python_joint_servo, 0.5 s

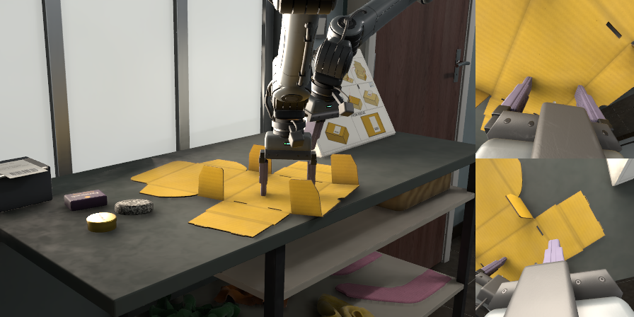R joints 31 16 -102 87 -25 -66 123, 260 -2 86, 31 0 -95, 2 -100 1, 0. L joints -20 16 -36 85 -1 -60 -3, 185 132 15, 0 0 -100, -68 -73 0, 88. Torso joints 767. Base. Camera -664 906 384, 77 -58 -25, -60 -80 1
right.servo_j([0.549, 0.283, -1.779, 1.510, -0.434, -1.151, 2.152])
right.gripper.move(0.000)
left.servo_j([-0.344, 0.273, -0.631, 1.487, -0.014, -1.045, -0.053])
left.gripper.move(0.088)
torso.move(0.767)
base.move(0.000, 0.000, 0.000)

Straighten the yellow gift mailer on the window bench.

right.servo_j([0.542, 0.269, -1.840, 1.487, -0.368, -1.143, 2.148])
left.servo_j([-0.360, 0.290, -0.632, 1.518, -0.018, -1.053, -0.057])
left.gripper.move(0.060)
